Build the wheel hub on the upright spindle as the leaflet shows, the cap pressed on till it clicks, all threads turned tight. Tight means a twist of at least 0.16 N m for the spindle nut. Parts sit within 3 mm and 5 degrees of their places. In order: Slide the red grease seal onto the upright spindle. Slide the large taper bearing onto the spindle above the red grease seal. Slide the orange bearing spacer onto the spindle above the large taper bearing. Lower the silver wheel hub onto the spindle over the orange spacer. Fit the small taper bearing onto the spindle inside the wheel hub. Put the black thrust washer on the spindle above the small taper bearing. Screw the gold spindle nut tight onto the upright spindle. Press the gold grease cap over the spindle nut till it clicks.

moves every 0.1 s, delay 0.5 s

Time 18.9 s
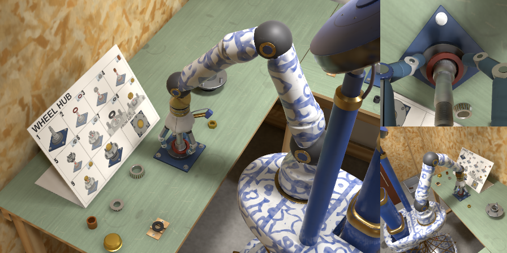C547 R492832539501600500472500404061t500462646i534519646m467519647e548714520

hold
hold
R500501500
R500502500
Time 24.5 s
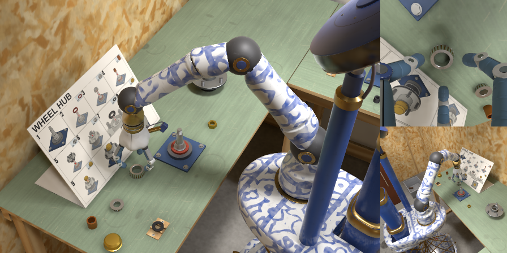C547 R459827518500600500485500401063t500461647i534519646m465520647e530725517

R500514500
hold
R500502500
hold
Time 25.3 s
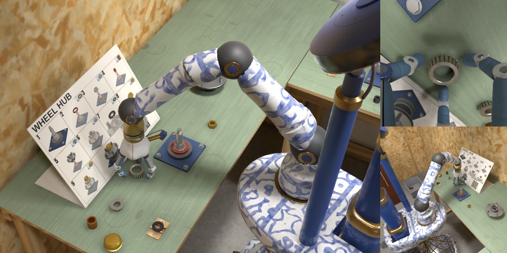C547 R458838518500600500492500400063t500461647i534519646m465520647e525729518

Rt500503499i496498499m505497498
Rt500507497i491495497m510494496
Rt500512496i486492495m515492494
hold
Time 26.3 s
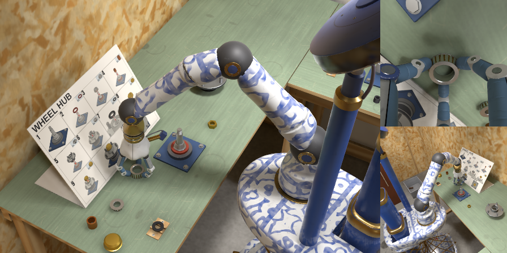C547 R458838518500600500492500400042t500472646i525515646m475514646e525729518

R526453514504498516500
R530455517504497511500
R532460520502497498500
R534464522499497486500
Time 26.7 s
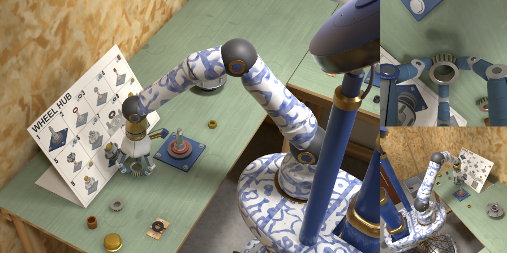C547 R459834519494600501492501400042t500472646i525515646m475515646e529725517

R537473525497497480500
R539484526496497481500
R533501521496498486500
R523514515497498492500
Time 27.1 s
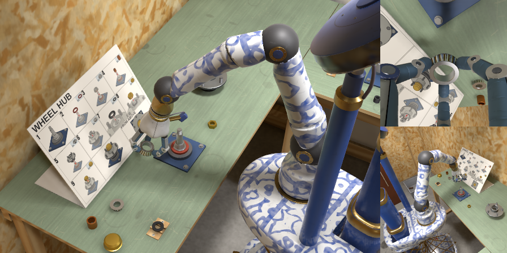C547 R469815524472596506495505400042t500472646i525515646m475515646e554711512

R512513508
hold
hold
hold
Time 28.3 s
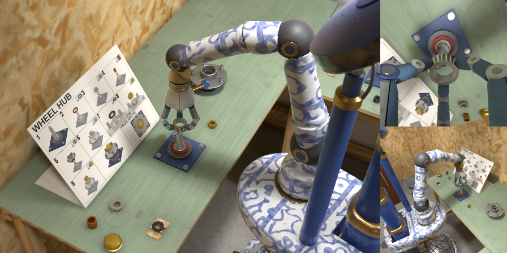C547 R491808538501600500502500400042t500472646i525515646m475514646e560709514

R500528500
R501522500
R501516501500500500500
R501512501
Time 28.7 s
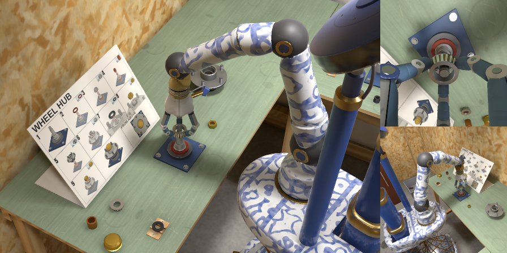C547 R491816539501600499502499400042t500472646i525515646m475514646e557711516

R500507501
hold
hold
Rt500506498i490494497m510495497
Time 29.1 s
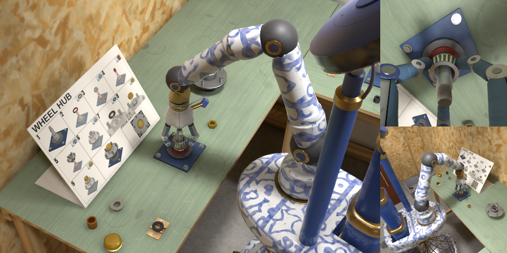C547 R491827539501600500503500400041t500472646i525515646m475514646e552713520

Rt500502499i497498499m504498499
Rt500499500i501500500m499500500
R500499500t500499500i501500500m499500500
Rt500498500i501501500m499500500
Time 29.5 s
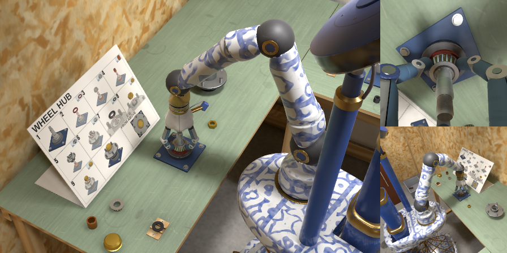C547 R491830539501600500502500400041t500472646i525515646m475514646e550714521

Rt500497500i502501500m498501500
Rt500496500i503502500m497502500
hold
Rt500497500m498501500
Ri502500500
R501500500t500498501m499501500
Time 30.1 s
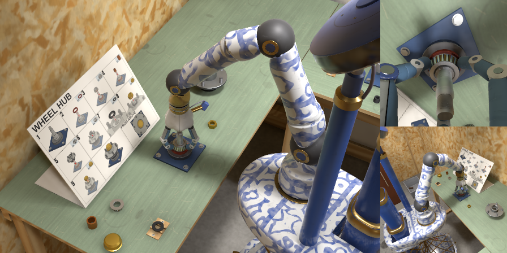C547 R491830539501600500502500400046t500470646i527517646m473516646e550714521

hold
R500500500
hold
hold
hold
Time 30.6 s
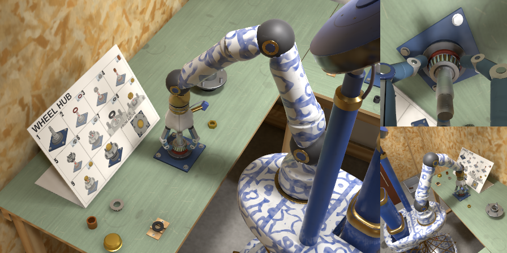C547 R491830539501600500502500400054t500466646i530518646m470517646e550714521

R500485500
R500469500t500503500i498499500m502498500
R501456499500500501500t500505500i496498500m504497500
R498450497501499502500t500505500
R487454487501498503500t500501500i499499500m501499500
R475463476501498505500t500505499i495497499m506497499
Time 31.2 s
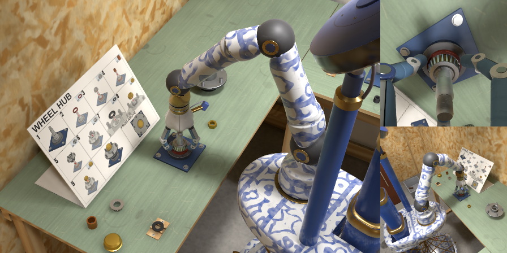C547 R491829539501600500502500400055t500464647i531518646m469518646e550714521

R467475467501498508500t500501500i499499500m501499500
R464484463501497510500t500504499i497498499m504498499
R463491461501497512500t500498500i501500500m499501500
R463497461501498514500
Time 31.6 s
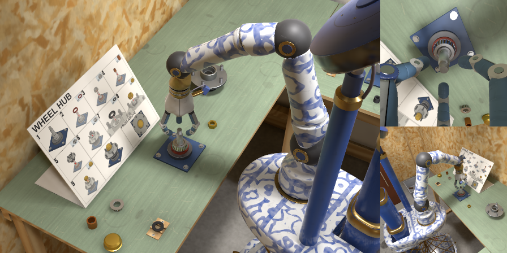C547 R491813538499600501503501400048t500469647i528516646m472516646e559710515

R462501460500498517500i501501501m498501501
R463504460499497518500
R463508460498497514500
R463511461497497510500
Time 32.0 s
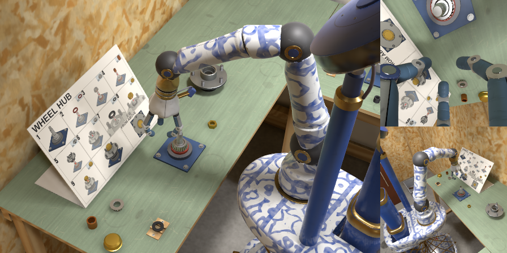C547 R476800524486599503507504400041t500472646i525514646m476514646e560709511

R463514461497497504500
R464516461497497499500
R464520461498497491500
R465523461499497485500e440537488
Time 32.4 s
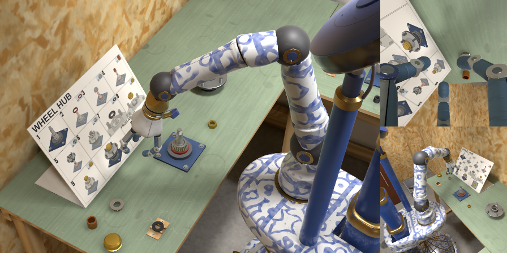C547 R459801507464593502509506401045t500470646i526515647m474515647e557710508

R467527461501497483500
R473530462502497483500
R483530469502497483500
R492527477502497484500
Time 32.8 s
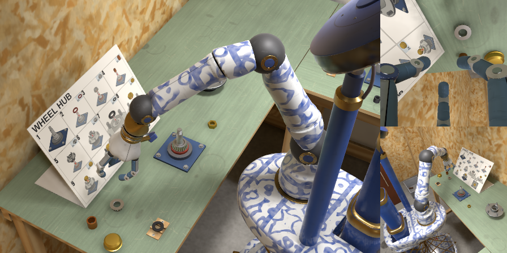C547 R443807489462593497513502401045t500470646i526515647m474515647e542715508

R497516488502499491500
R499505496
R501498500500500500500
hold
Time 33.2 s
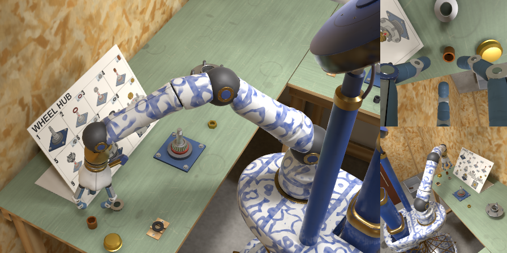C547 R431819473488599498518500402045t500470646i526515647m474515647e517735500

hold
R498504503500502501500
R496511505500505501500
R496520505500505500500
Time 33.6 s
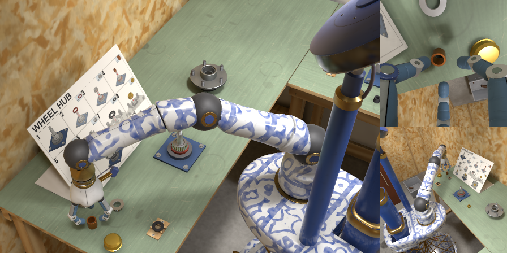C547 R430825469500600501519500402045t500470646i526515647m474515647e507750493

R496525504500504500500
R498521502
R500514501
R501506500
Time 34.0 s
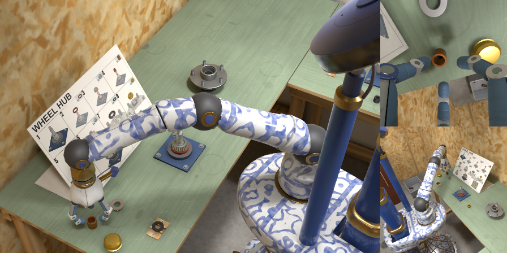C547 R430825469500600500518500402045t500470646i526515647m474515647e507750493

R500501500
hold
R500500500t500505500i495497500m505497500
Rt500510500i490494500m510494500
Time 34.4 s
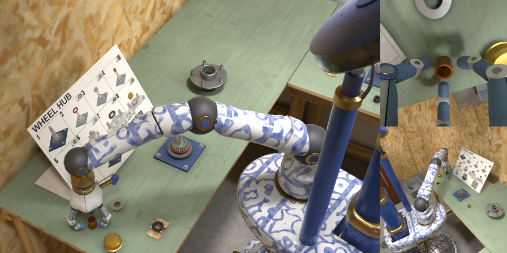C547 R429835471500600500512500401045t500470646i526515647m474515647e505754494

Rt500511500i490494500m511494500
Rt500501500i498499499m503499499
Rt500504498i494497497m506497497
Rt500507497i490494495m510494495
Rt500509497i489494495m511494495
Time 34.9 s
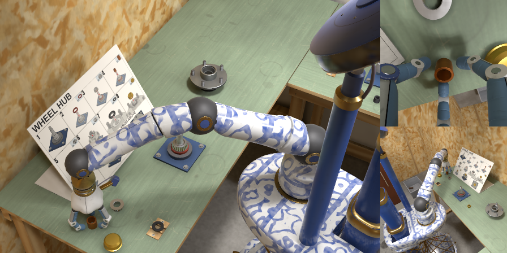C547 R429836471500600500513500401043t500471646i525515647m475515647e504755494

hold
Rt500507497
hold
hold
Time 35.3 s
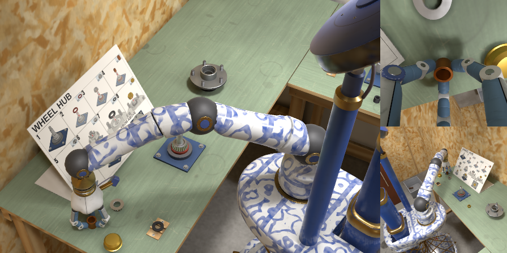C547 R429836471500600500513500401025t500479646i518510646m483510646e504755494

R501491501499500503500
R504481504498500508500
R513474515498500513500
R522471527498500517500
R529473535498500519500
R533478538499500519500
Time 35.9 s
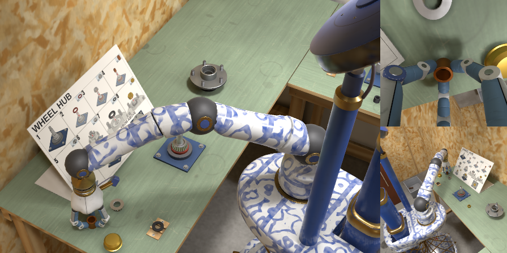C547 R429836471500600500513500401023t500480646i517510646m484509646e504755494

R535482538501501516500
R536484538502501511500
R535485538503500505500
R534485538503501500500
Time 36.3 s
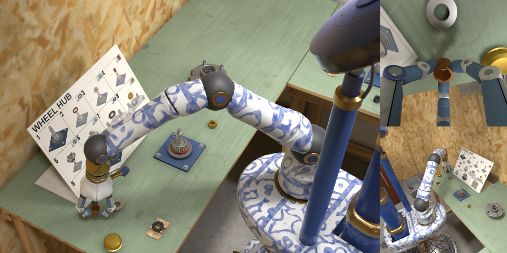C547 R433827477482598497513500401023t500480646i517510646m484509646e517735501

R534485537504501497500
R534485537504501496500
R534486537503500490500
R534486537502500483500
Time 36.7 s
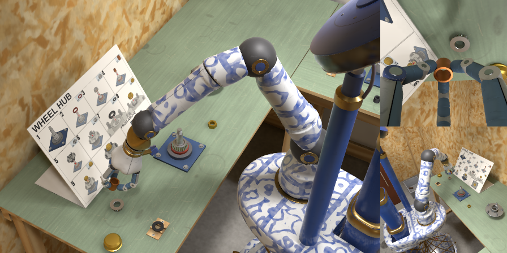C547 R447818493458591498512503401023t500480646i517510646m484509646e540716508

R533486537500500480500
R534487536499500480500
R536489537498500482500
R535492536497500484500i491493496m509495496
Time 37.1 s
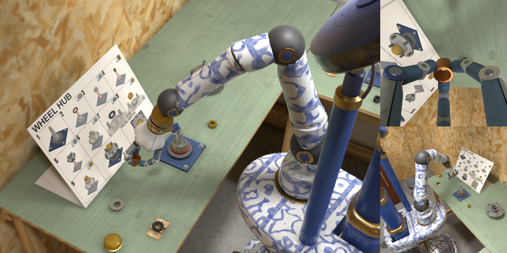C547 R462811509459591503511508401023t500480646i517510646m484509646e556710509

R529499529497500488500
R521506521498500492500
R511506511
R504503504500500498500
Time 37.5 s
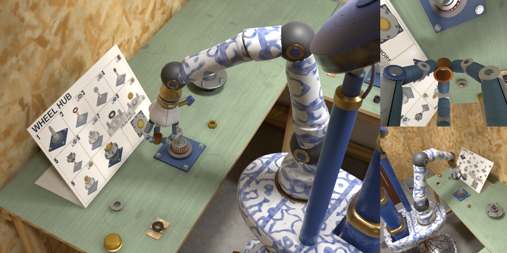C547 R477805525482598504512506401023t500480646i517510646m484509646e561709511

hold
hold
R499506499500500499500
R499515499
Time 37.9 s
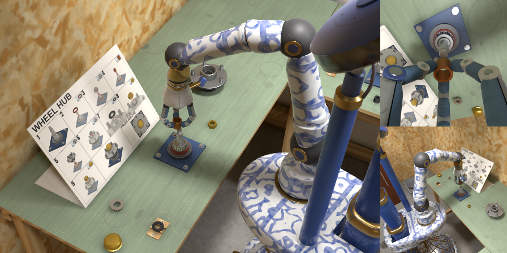C547 R490805538499600500512500401023t500480646i517509646m484509646e561709514

R499524499
R500530500
R501529500500500500500
R501524500i490495495m508495496
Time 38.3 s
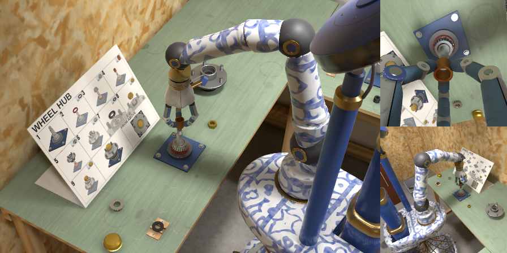C547 R491806539501600500512500401023t500480646i517509646m484509646e561709515

R501517500
R501511500
R500505500
hold
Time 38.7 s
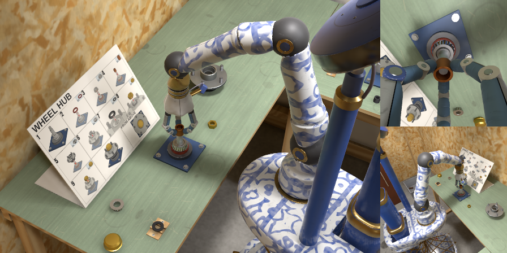C547 R491815538502600500512500401023t500480646i517509646m484509646e557711518

hold
Rt500506498i493495497m507496497
R500499500t500502499i498498499m502499499
Rt500499500i501500500m499500500
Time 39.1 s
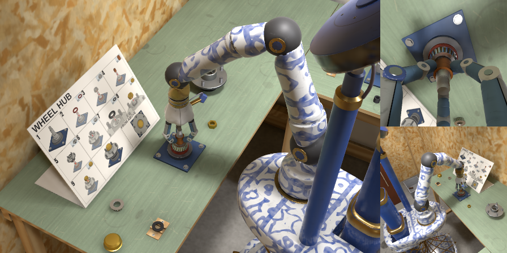C547 R491823538502600500513500401023t500480646i516510646m483509646e553713521

Rt500499500i501501500m499501500
Rt500498500i501501500m499501500
Rt500498500i502501500m498501500
Rt500497500i503502500m497502500
Ri503502500m496502500
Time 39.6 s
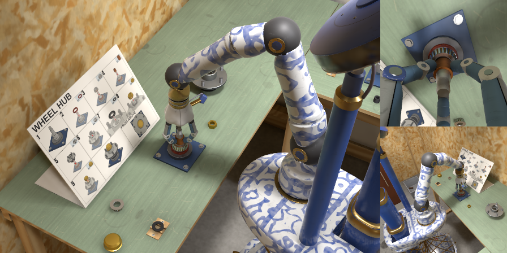C547 R491824538502600500513500401025t500479646i517510646m483510646e553713521

Rt500498500i503501500m497502500
R500495500t500498500i502501500m498502500
R500483500i502501500
R501471501t500496500i504502500m496502500
R503462502500500501500t500491500i509505500m491505500
R506460508500501501500t500486500i513507500m487507500
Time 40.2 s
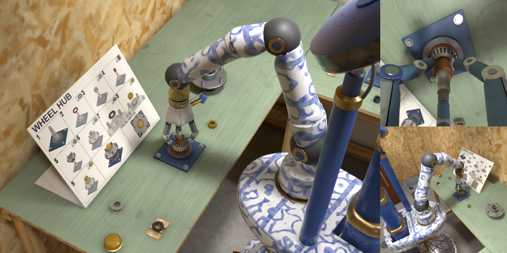C547 R491823538502600500513500401033t500475646i521513646m479512646e553713521

R513471525t500488500
R517485541501501501500
R519493548501501502500m497502500
R519496549503501503500
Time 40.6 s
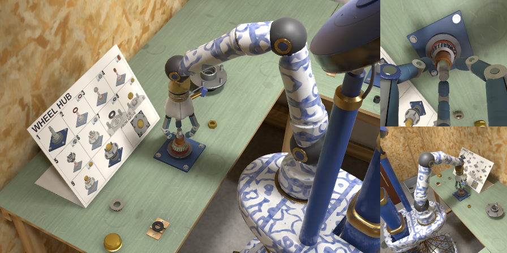C547 R491815539501600500513500401041t500471646i524514646m476514646e556711518

R518498550504501504500
R517500550506501505500
R516501549509502506500
R516501549512502508500
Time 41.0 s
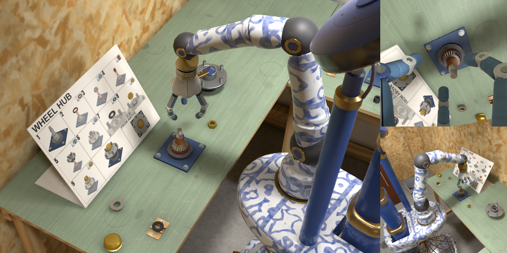C547 R497804551499600501511501401067t500458646i536520646m464520646e563709516

R515502549513501509500
R514503550513501507500
R512504550508502502500
R511506551501502498500
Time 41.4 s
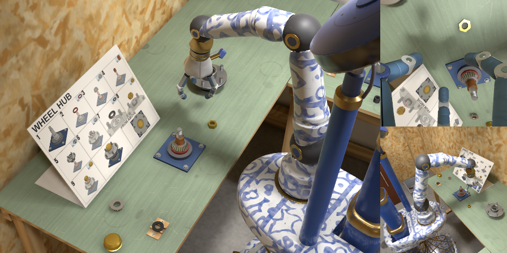C547 R504803572492599507509507401068t500458646i536521646m464521646e565709519

R510509551493502493500
R509512548487501490500
R507517537485501489500e476535552
R506517524486501491500e479533541
